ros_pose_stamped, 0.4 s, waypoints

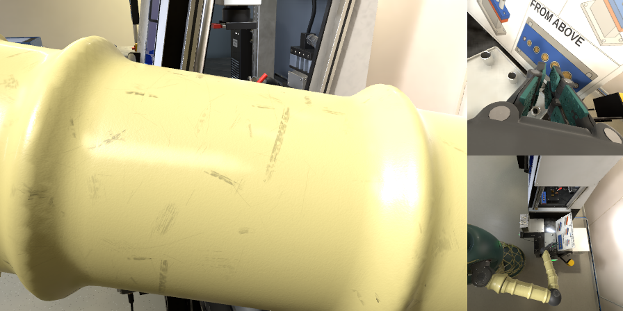R 742 -133 90, 77 17 -61, 21 -98 0, 11. Camera 205 -518 630, 53 74 -41, 81 -59 0
pose: {position: {x: 0.7418, y: -0.1332, z: 0.0899}, orientation: {x: -0.892, y: -0.095, z: -0.439, w: 0.048}}
gripper: {position: 0.0105}

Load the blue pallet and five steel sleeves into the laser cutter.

pose: {position: {x: 0.7605, y: -0.0316, z: 0.1901}, orientation: {x: -0.846, y: -0.303, z: -0.414, w: 0.145}}
gripper: {position: 0.0000}
